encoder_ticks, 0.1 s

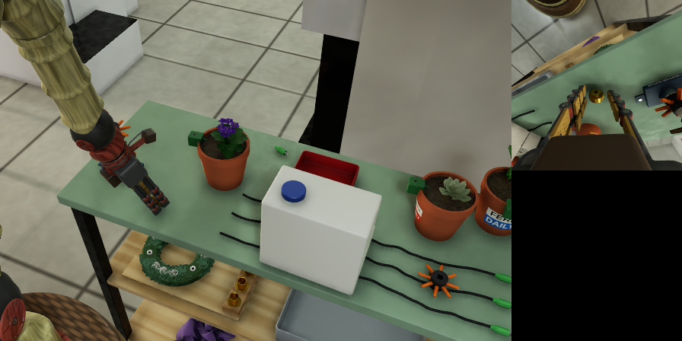R joints -23 19 28 117 -84 12 -58, 510 139 35, 31 -10 -94, 30 95 0, 46. Torso joints 268. Base. Camera -65 -453 914, 62 34 -70, 49 -87 1
1788,2265,2362,3377,1094,2189,1392,46,268,0,0,2048

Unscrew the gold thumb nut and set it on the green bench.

1809,2407,2120,3483,1332,2164,1138,46,268,0,0,2048
